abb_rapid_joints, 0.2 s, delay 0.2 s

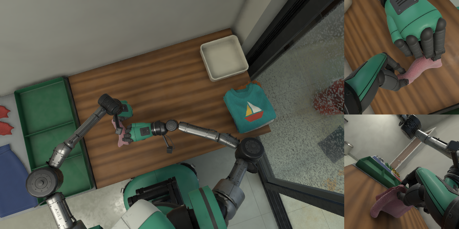R joints 59 56 -70 115 144 -27 -90, 429 15 116, 16 68 -71, 0 72 69, 0, tips 13 38 123, 16 59 125, 6 45 62, -10 43 56, -22 42 51. L joints 108 15 -102 75 103 -80 -32, 526 25 113, -1 55 -83, 1 83 55, 2, tips 17 -31 126, 22 -52 126, 6 -45 63, -10 -43 56, -22 -42 51. Torso joints 202. Base. Camera 301 -155 1164, 16 -5 -99, -32 -95 0
T_ROB_R: MoveAbsJ [59.3,56.5,-70.2,115.0,143.6,-26.7,-89.5], vmax, fine, tool0;
T_ROB_R: g_MoveTo 0.0;
T_ROB_R: Set_thumb [13.4,37.8,122.7];
T_ROB_R: Set_index [16.5,59.3,124.8];
T_ROB_R: Set_middle [6.3,44.8,62.4];
T_ROB_R: Set_ring [-9.8,42.6,55.6];
T_ROB_R: Set_little [-21.9,42.0,50.9];
T_ROB_L: MoveAbsJ [108.2,14.9,-102.2,75.0,102.7,-79.6,-32.1], vmax, fine, tool0;
T_ROB_L: g_MoveTo 2.4;
T_ROB_L: Set_thumb [16.9,-30.9,125.7];
T_ROB_L: Set_index [22.4,-51.9,126.2];
T_ROB_L: Set_middle [6.1,-44.7,62.6];
T_ROB_L: Set_ring [-9.9,-43.0,55.9];
T_ROB_L: Set_little [-21.8,-41.7,51.0];
Set_torso [202.3];
Set_base [0.0,0.0,0.0];

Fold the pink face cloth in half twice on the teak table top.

T_ROB_R: MoveAbsJ [56.0,59.7,-67.3,114.9,145.7,-30.2,-92.4], vmax, fine, tool0;
T_ROB_R: Set_thumb [17.0,47.5,119.5];
T_ROB_R: Set_index [18.0,47.4,120.4];
T_ROB_R: Set_middle [6.3,44.6,63.1];
T_ROB_R: Set_ring [-10.1,41.9,56.0];
T_ROB_R: Set_little [-21.4,41.4,50.6];
T_ROB_L: MoveAbsJ [107.7,10.4,-102.9,71.3,103.4,-78.8,-31.5], vmax, fine, tool0;
T_ROB_L: g_MoveTo 0.0;
T_ROB_L: Set_thumb [16.6,-52.3,118.8];
T_ROB_L: Set_index [19.5,-35.6,119.4];
T_ROB_L: Set_middle [6.1,-44.7,62.5];
T_ROB_L: Set_ring [-10.1,-43.2,55.7];
T_ROB_L: Set_little [-21.5,-41.7,50.9];
Set_base [0.0,0.2,0.0];
